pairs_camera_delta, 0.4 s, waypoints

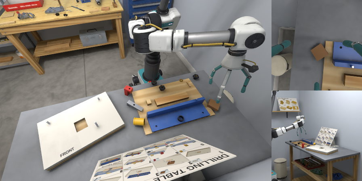R 439 3 644, 18 75 64, -97 1 26, 151, tips 0 -82 200, 71 41 200, -71 41 200. Base. Camera 654, -2 -61 -79

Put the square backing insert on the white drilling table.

position x=+5 y=+27 z=+28 rotation rx=+6.8 ry=+3.9 rz=+16.4 grip=-34 thumb thumb_x=+0 thumb_y=+19 thumb_z=+0 index index_x=-15 index_y=-10 index_z=+0 middle middle_x=+15 middle_y=-10 middle_z=+0 | base forward=+0 left=+0 turn_left=+0.0
